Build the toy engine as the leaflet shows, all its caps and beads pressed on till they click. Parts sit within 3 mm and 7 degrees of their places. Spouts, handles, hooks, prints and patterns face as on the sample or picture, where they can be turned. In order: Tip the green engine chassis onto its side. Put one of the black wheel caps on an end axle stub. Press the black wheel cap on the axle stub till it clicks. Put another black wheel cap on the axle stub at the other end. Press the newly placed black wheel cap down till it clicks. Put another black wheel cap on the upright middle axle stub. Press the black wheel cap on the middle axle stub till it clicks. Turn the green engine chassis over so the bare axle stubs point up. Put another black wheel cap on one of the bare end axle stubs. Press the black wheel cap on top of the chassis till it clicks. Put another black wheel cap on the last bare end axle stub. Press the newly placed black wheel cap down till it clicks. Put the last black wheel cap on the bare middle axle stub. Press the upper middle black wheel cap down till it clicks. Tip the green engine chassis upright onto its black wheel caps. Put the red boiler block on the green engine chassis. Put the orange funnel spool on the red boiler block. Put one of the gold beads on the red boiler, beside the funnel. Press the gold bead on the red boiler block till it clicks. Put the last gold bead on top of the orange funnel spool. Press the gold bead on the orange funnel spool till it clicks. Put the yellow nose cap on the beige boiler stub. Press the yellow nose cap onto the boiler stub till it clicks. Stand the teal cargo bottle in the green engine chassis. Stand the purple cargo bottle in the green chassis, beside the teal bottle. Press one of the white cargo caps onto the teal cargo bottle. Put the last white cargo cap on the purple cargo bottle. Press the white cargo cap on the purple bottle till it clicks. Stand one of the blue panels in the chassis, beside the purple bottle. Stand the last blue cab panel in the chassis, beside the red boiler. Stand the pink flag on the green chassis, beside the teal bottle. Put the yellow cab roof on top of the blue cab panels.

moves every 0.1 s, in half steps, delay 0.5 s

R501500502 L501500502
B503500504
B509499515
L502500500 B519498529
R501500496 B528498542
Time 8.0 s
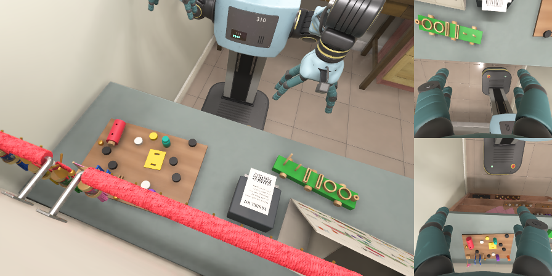C559 R475600426500600500595500470112t519434631i519566631m481566631r481434631e454576492 L565609346500600500405500530112t519566631i519434631m481434631r481566631e601583407

B536497554
B542497564
B546497570
B547498573
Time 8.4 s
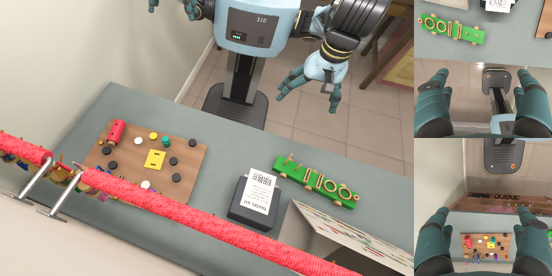C559 R477600419500600500597500474112t519434631i519566631m481566631r481434631e452576484 L569609344500600500403500526112t519566631i519434631m481434631r481566631e603583405

R504498504 B548498573
B546498570
B542498565
B536498557
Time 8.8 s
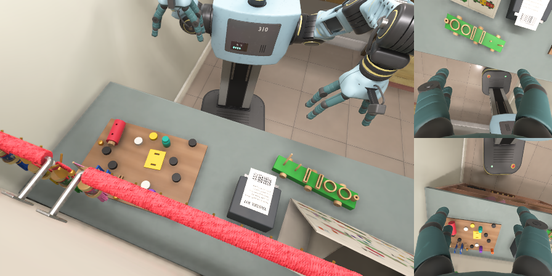C559 R485600388500600500600500493112t519434631i519566631m481566631r481434631e449576448 L590609331500600500400500507112t519566631i519434631m481434631r481566631e612583399

B529498545
B521498532
B512499518
hold
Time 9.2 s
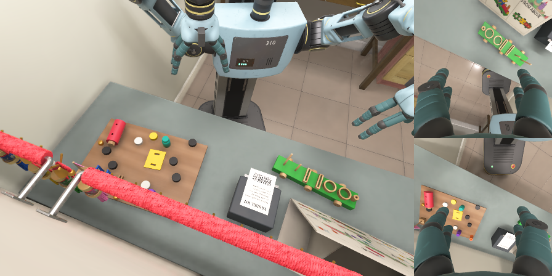C559 R502600357500600501599500514112t519434631i519566631m481566631r481434631e454576408 L617609323500600500401500486112t519566631i519434631m481434631r481566631e624583394

hold
hold
hold
hold
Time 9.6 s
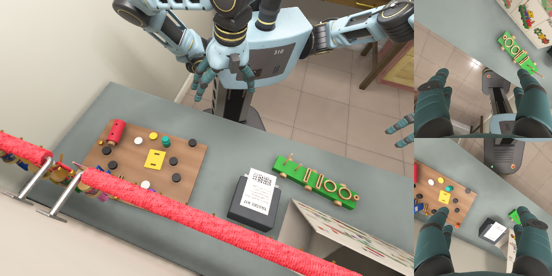C559 R513600343500600501597500524112t519434631i519566631m481566631r481434631e460576389 L631609321500600500403500476112t519566631i519434631m481434631r481566631e630583393

hold
hold
hold
R499498502
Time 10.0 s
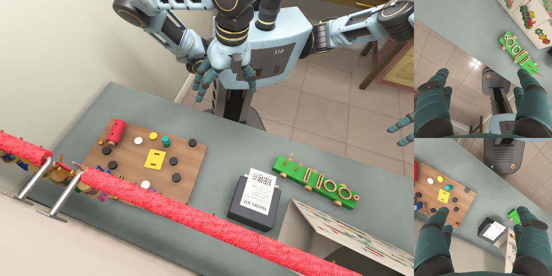C559 R513600344500600500597500524112t519434631i519566631m481566631r481434631e460576389 L631609322500600500403500476112t519566631i519434631m481434631r481566631e630583393

R499492502e501492498 L499492502e499494498
R499482502e501482498 L499482502e499484498
R501468502e501468498 L499468502e499470498
R501456502e502456499 L501456504e499458498
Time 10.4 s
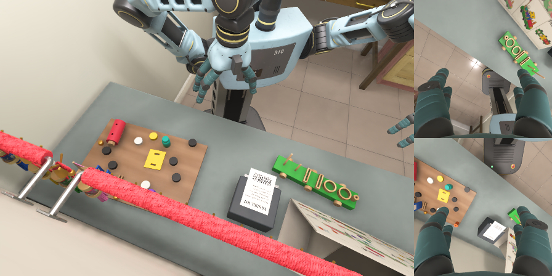C559 R513600343500600500597500524112t519434631i519566631m481566631r481434631e460576389 L631609322500600500403500476112t519566631i519434631m481434631r481566631e630583393

R501444502e504448499 L501444502e495454494
R501432502e507442498 L501432502e491452489
R499432502e507440498 L499432502e491450489
R499436502e504440499 L499436502e494448492
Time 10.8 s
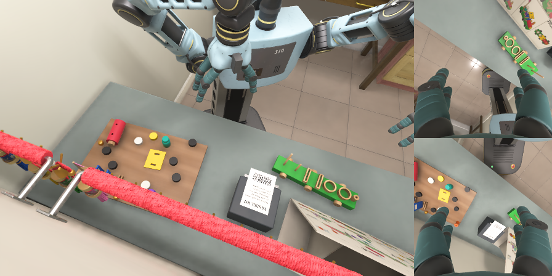C559 R513598343500600500597500524112t519434631i519566631m481566631r481434631e460574389 L631607322500600500403500476112t519566631i519434631m481434631r481566631e630581393

R499440502e502442499 L499442504e497446495
R501444502e501444498 L501446504e501446498
R501444502e501444498 L501444502e499448498
R501446502e501444498 L501446502e501446498
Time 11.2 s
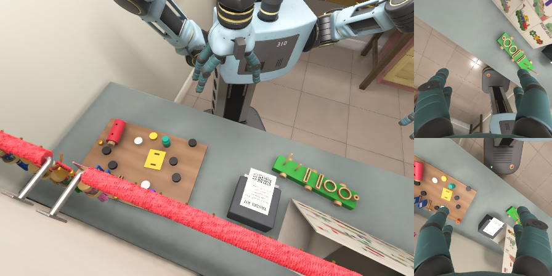C559 R513588343500600500597500524112t519434631i519566631m481566631r481434631e461565389 L631597322500600500403500476112t519566631i519434631m481434631r481566631e629573392

R499444502e501444498 L499444502e499446496
R499444502e501444498 L499444504e501444498
R499442504e501442498 L499442504e499446498
R501444504e501444498 L501444504e499446498
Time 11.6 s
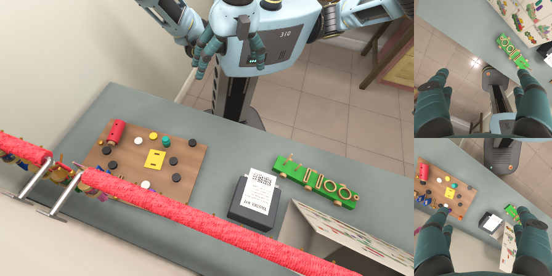C559 R513579343500600500597500524112t519434631i519566631m481566631r481434631e461556389 L631588322500600500403500476112t519566631i519434631m481434631r481566631e629564392

R501446504e501444498 L501446502e499446498
R501444502e501444498 L501444502e499446498
R499442502e501442498 L499442502e499446496
R499438502e502440499 L499440504e497446495
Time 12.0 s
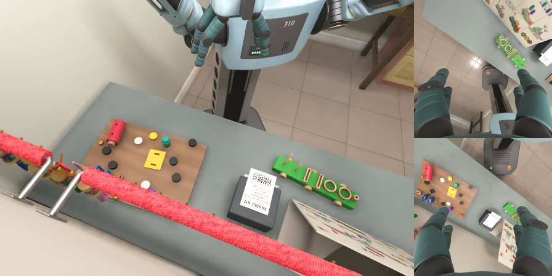C559 R513570343500600500597500524112t519434631i519566631m481566631r481434631e461547389 L631579322500600500403500476112t519566631i519434631m481434631r481566631e629555392

R499440502e502442499 L499442504e497446495
R501444502e502444499 L501444504e499446498
R501446502e501444498 L501444504e499446498
R501444502e501444498 L501444502e499446498
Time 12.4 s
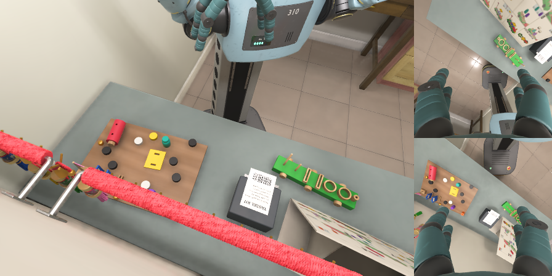C559 R513561343500600500597500524112t519434631i519566631m481566631r481434631e461538389 L631571322500600500403500476112t519566631i519434631m481434631r481566631e629547392

R499444502e501444498 L501444502e501446498
R499444504e499444498 L499446502e501446498
R499452504e497446497 L499452504e506444502
R501460504e495452496 L499462504e507448504
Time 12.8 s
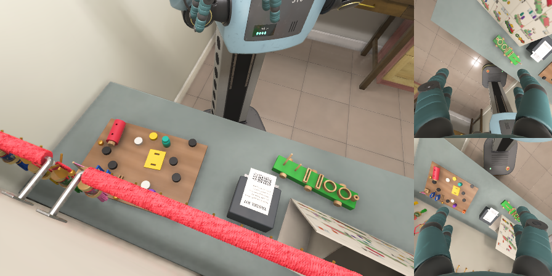C559 R513552343500600500597500524112t519434631i519566631m481566631r481434631e461529389 L631562322500600500403500476112t519566631i519434631m481434631r481566631e629538392

R501472502e497466497 L501472504e505464504
hold
hold
hold
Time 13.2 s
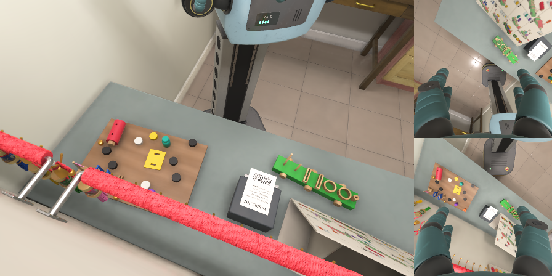C559 R513544343500600500597500524112t519434631i519566631m481566631r481434631e460521389 L631553321500600500403500476112t519566631i519434631m481434631r481566631e629529392

hold
L499498504
hold
hold
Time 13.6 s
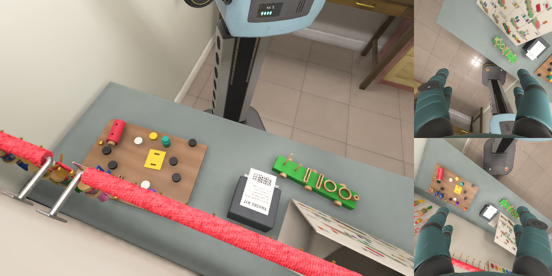C559 R513541343500600500597500524112t519434631i519566631m481566631r481434631e460517389 L631550322500600500403500476112t519566631i519434631m481434631r481566631e630524393

hold
R497500503501500496500
R493500504501502490500e489504507
R488500505501502482500e476510516
R481498507503504470500e465516527
R477498506502504457500e450526533
R477498508504504445500e440538539
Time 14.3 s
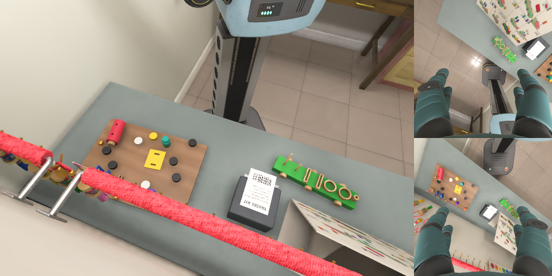C559 R513541343500600501597500524112t519434631i519566631m481566631r481434631e460517389 L631550322500600500403500476112t519566631i519434631m481434631r481566631e630524393

R477496508504502432500e431550542
R481492507505502420500e425566542
R488484507505500407500e420582539
R496474505506498395500e420600530
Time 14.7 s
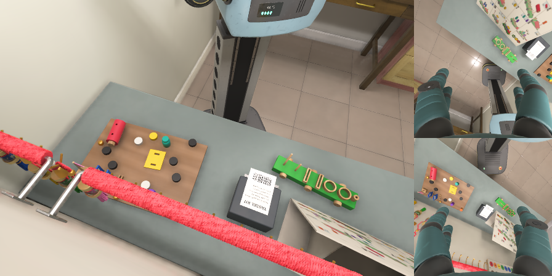C559 R511541344514599502596486522112t519434631i519566631m481566631r481434631e455519392 L631550322500600500403500476112t519566631i519434631m481434631r481566631e630524393

R505464504507496385500e423614519
R513452498509492378500e433626501
R523444486512492374500e446634480
R533440466516496375500e463630458
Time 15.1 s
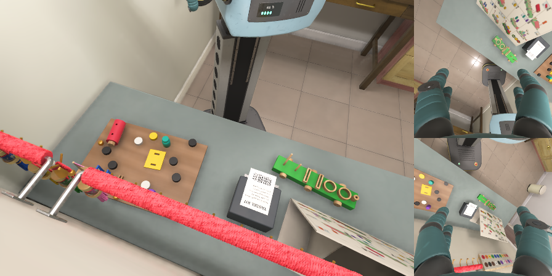C559 R509540344553585503583448520112t519434631i519566631m481566631r481434631e443529399 L631550322500600500403500476112t519566631i519434631m481434631r481566631e630524393

R544446438521502381500e479622437
R559464407528514392500e494608421
R576496377538528409500
R601536359549538433500e524578405 Le498502499
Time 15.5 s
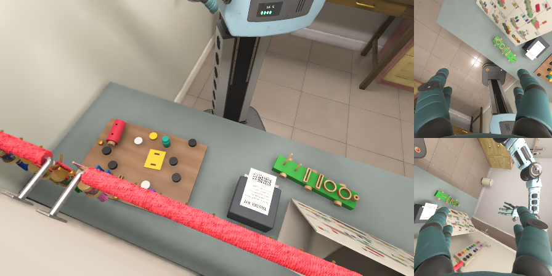C559 R511532344593535508533408519112t519434631i519566631m481566631r481434631e431547401 L630550322500600500403500476112t519566631i519434631m481434631r481566631e630524393

R626584358557544463500e534560401
R656630377561542493500e544540401 Le501500498
R677676409560538524500e553522401
R686714451556532550500e557504406 Le499506496
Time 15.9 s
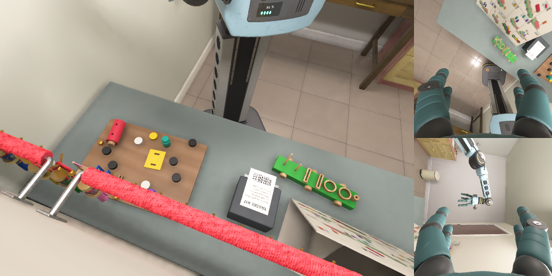C559 R519524331596474504473404506112t519434631i519566631m481566631r481434631e429566390 L630550321500600500403500476112t519566631i519434631m481434631r481566631e630524393

R677742494549522573500
R651762533541514592500
R613770563534504604500
R566764580524498609500
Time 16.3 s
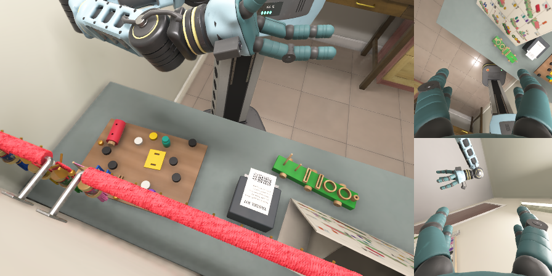C559 R540539309589463474459410485112t519434631i519566631m481566631r481434631e436574374 L630550321500600500403500476112t519566631i519434631m481434631r481566631e630523393

R522748588517492611500e555446450
R482722589512488606500e552444459
R453690580508488598500e552446465
R436656568507488588500e543450473
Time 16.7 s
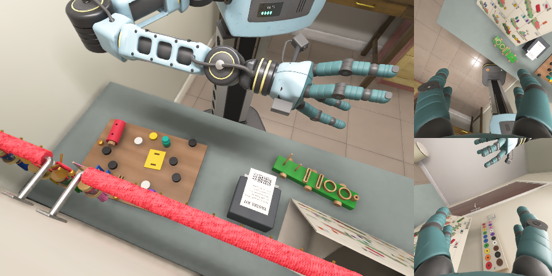C559 R566578310592509462495406465112t519434631i519566631m481566631r481434631e445573362 L631550321500600500403500476112t519566631i519434631m481434631r481566631e630524393

R430622554504488576500e540458478
R435590543505490560500e532466484
R449560531503492545500e524476488
R468534517e517484493
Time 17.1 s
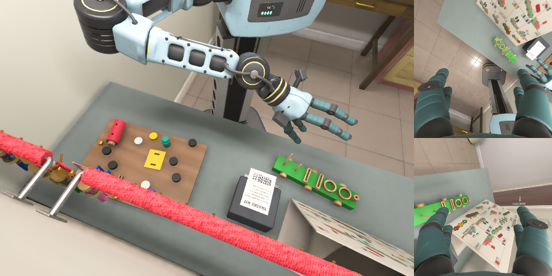C559 R567616323574559468546421460112t519434631i519566631m481566631r481434631e453566355 L631550322500600500403500476112t519566631i519434631m481434631r481566631e630524393

R483516509
hold
hold
R499500502499500502500
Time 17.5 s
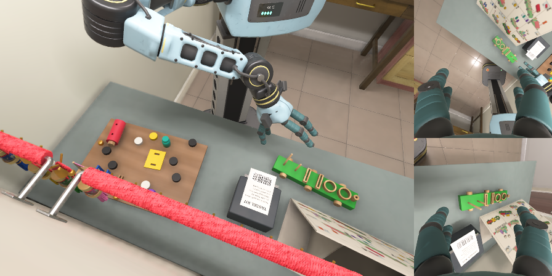C559 R556633330550582473573443462112t519434631i519566631m481566631r481434631e457560353 L631550322500600500403500476112t519566631i519434631m481434631r481566631e630524393

hold
hold
R501498502 E493504
E471515
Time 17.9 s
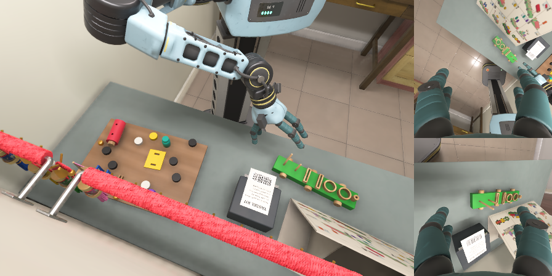C559 R553636331545585474577448462112t519434631i519566631m481566631r481434631e458559352 L631550322500600500403500476112t519566631i519434631m481434631r481566631e630523393

E438532
E406549
E387559
E388559
E408548
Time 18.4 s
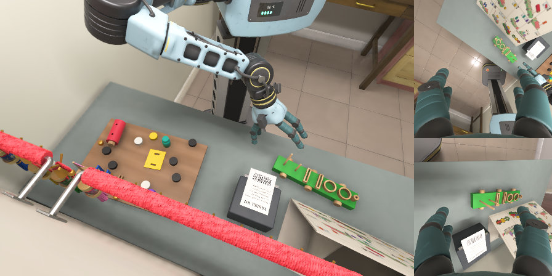C559 R554636331545585474577448463112t519434631i519566631m481566631r481434631e459559352 L631550322500600500403500476112t519566631i519434631m481434631r481566631e630523393

E442530
hold
hold
hold
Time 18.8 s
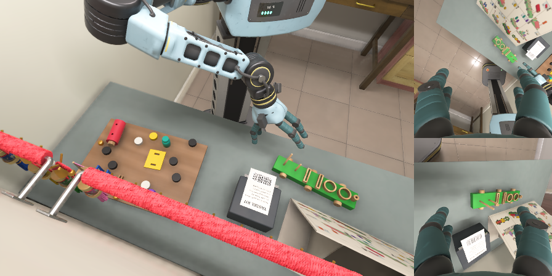C559 R554636331545585474577448463112t519434631i519566631m481566631r481434631e459559352 L631550322500600500403500476112t519566631i519434631m481434631r481566631e630523393

hold
hold
hold
R505484496
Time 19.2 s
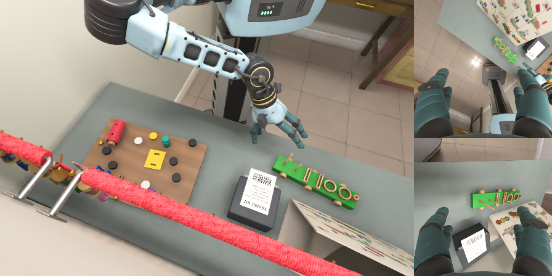C559 R554636331545585474577448463112t519434631i519566631m481566631r481434631e459559352 L631550322500600500403500476112t519566631i519434631m481434631r481566631e630523393

R512472487503500501500t500506500i500494500m500494500r500506500
R531478460510502513500t500512500i500488500m500488500r500512500
R553496432519504527500t500512500
R571512414526504537500t500511500i500489500m500489500r500511500
R583522405529504540500t500511500i500489500m500489500r500511500
R586524403529504540500t500511500i500489500m500489500r500511500
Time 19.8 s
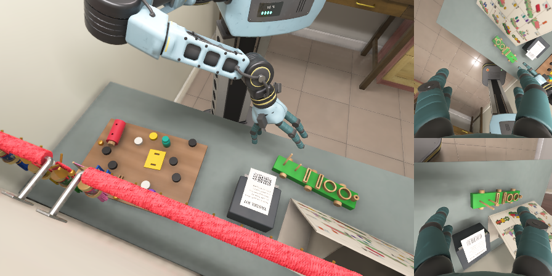C559 R554635331545585474577448463112t519434631i519566631m481566631r481434631e459558352 L631550322500600500403500476112t519566631i519434631m481434631r481566631e630523393

R585528406528504538500t500511500i500489500m500489500r500511500
R578538415527504535500t500511500i500489500m500489500r500511500
R567552426523504532500t500511500i500489500m500489500r500511500
R552572447518502523500t500511500i500489500m500489500r500511500
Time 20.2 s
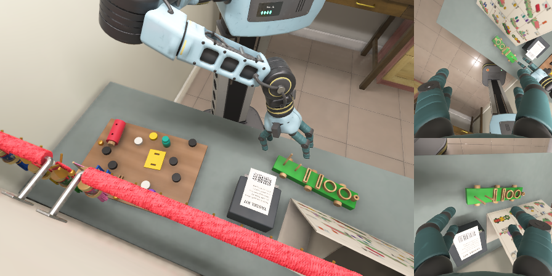C559 R561635320531593482583464457088t519448631i519553631m481553631r481447631e477556344 L631550322500600500403500476112t519566631i519434631m481434631r481566631e630523393

R534594467t500512500i500488500m500488500r500512500
R517600483t500505500i500488500m500488500r500512500
R505590491499500503500t500506500i500494500m500494500r500506500
R499564496i500494499m500494499r500506499
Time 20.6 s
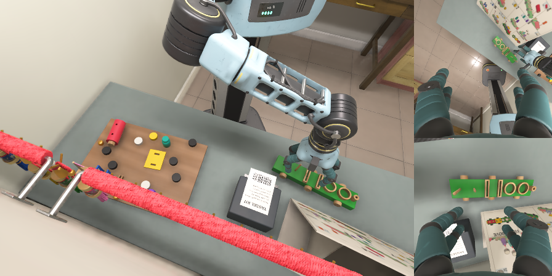C559 R573640305510599497587490451062t519462631i519540632m481540632r481460632e506566341 L631550321500600500403500476112t519566631i519434631m481434631r481566631e631523393

R496538500t500507498i500493498m500493498r500507498
Rt500502499i500497499m500498499r500502499
Ri500499500m500499500r500501500
Rt500498501
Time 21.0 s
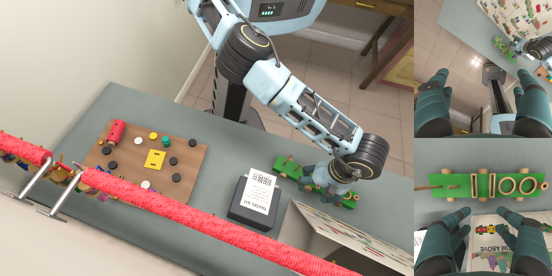C559 R580654299502600505587500450038t519473632i519528632m481528632r481472632e523580347 L631550322500600500403500476112t519566631i519434631m481434631r481566631e631523393

hold
hold
hold
hold
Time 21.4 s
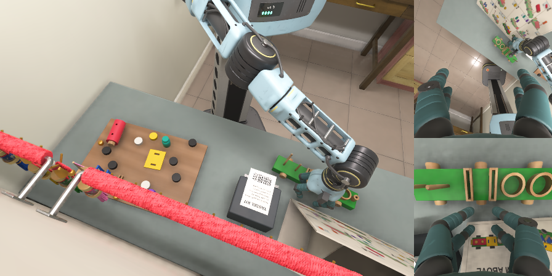C559 R580660298502600504587500450028t519478630i519522630m481523630r481477630e526583348 L631550322500600500403500476112t519566631i519434631m481434631r481566631e631523393

R494496507
hold
hold
hold
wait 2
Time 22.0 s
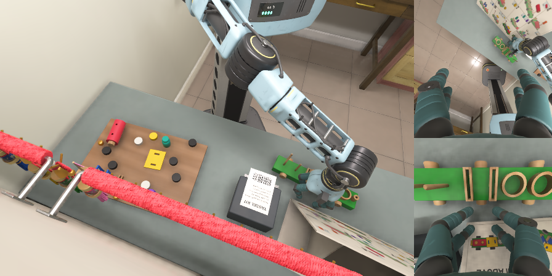C559 R579660298502600503587500450031t519476631i519523631m481523631r481477631e525583348 L631550322500600500403500476112t519566631i519434631m481434631r481566631e631523393

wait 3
R498510507
R497522510
R497530510
R499530509
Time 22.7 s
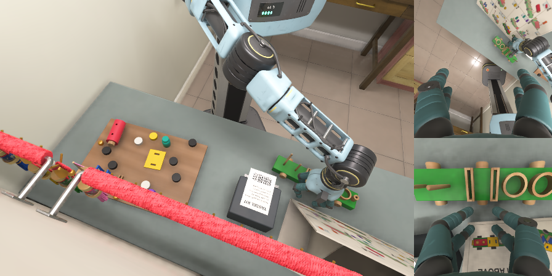C559 R579660299502600503587500450031t519476631i519523631m481523631r481477631e524583348 L631550322500600500403500476112t519566631i519434631m481434631r481566631e631523393

R500524511
R502516510t500506500i500494500m500494500r500506500
R502508510498502501500t500504500i500498500m500498500r500502500
Rt500506498i500493498m500493498r500507498
R499500509t500506500i500495500m500495500r500505500
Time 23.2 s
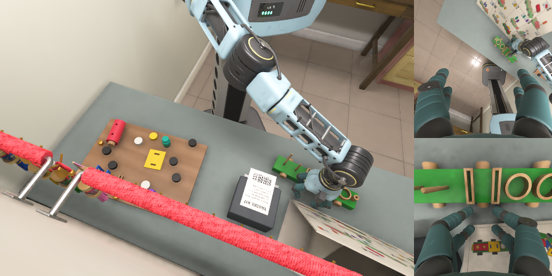C559 R579663299502600503587500450031t519476631i519523631m481523631r481477631e525585349 L631550322500600500403500476112t519566631i519434631m481434631r481566631e631523393

hold
Rt500498501i500502501
Rm500496501r500504501
Rt500502499i500498499m500499500r500501500
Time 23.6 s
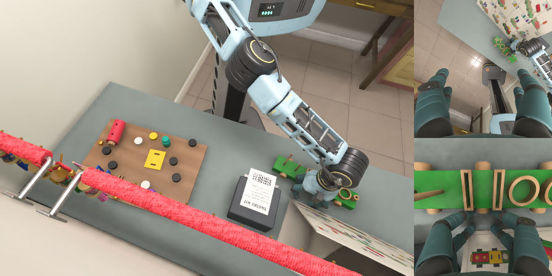C559 R580666300502600503587500450024t519480631i519520631m481520631r481480631e526587349 L631550322500600500403500476112t519566631i519434631m481434631r481566631e631523393

Rt500508498i500491498m500494498r500506498
Rt500512496i500485495m500489495r500511495
Rt500512495i500482493m500486493r500514493
Rt500511496m500490495r500510495
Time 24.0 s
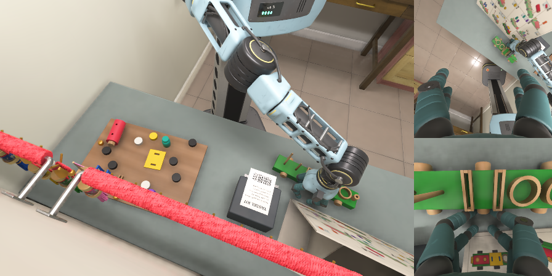C559 R580666301501600503586500450020t519483632i519519631m481516631r481484631e526586349 L631550322500600500403500476112t519566631i519434631m481434631r481566631e631523393

Rt500511496i500482493
hold
R498490507491498504500e496478491
R499480509484498508500
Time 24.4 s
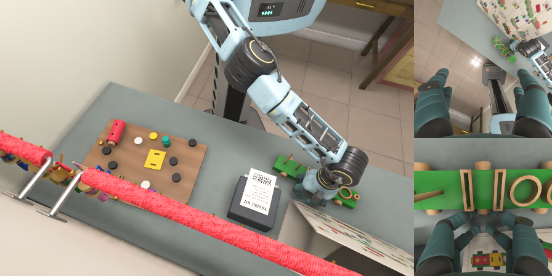C559 R580666301501600503586500450017t519485631i519518631m481508629r481492629e526586349 L631550321500600500403500476112t519566631i519434631m481434631r481566631e631523393

R495472515475496514500
R490468519470496516500
R479464530462490519500
R469462540456482524500e471430486
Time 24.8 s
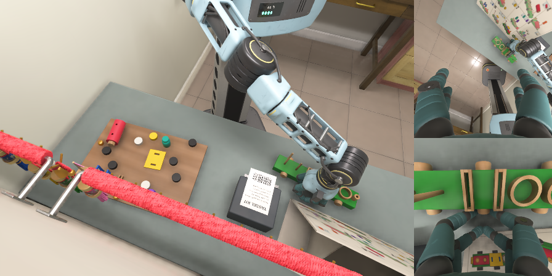C559 R580666301501600502587500450016t519485631i519518631m481506627r481494627e525586349 L631550321500600500403500476112t519566631i519434631m481434631r481566631e631523393

R457460554449476524500e464434486
R450460563447472523500e466440490
R448462570444470522500e470448495
R450464576442470521500e490456502
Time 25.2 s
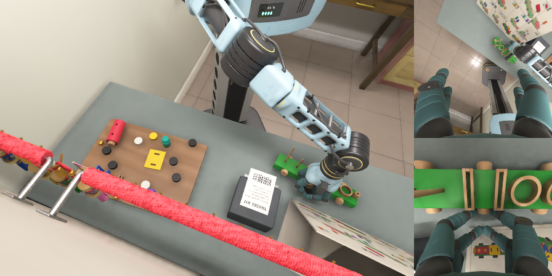C559 R579662303493599486588500452016t519485631i519518631m481506627r481494627e522576346 L631550322500600500403500476112t519566631i519434631m481434631r481566631e630524393

R461468582437474521500e522468513
R476470585433480520500e554494522
R494474588430488519500e576534528
R508478590429494517500e583572531
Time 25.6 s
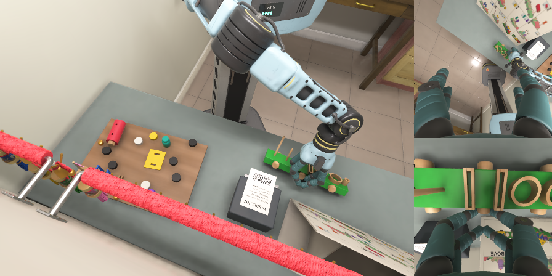C559 R572656311484589457594500465016t519485631i519518631m481506627r481494627e517565344 L631550322500600500403500476112t519566631i519434631m481434631r481566631e630524393

R513486583435498515500e585582540 L499500503
R514494574444500511500e578582544
R510500552462500508500e552560533
hold
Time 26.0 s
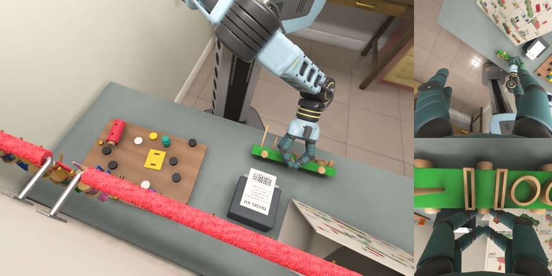C559 R567651322483567427597500477016t519485631i519518631m481506627r481494627e522563346 L631550322500600500403500476112t519566631i519434631m481434631r481566631e630524393

hold
R498502507
hold
hold
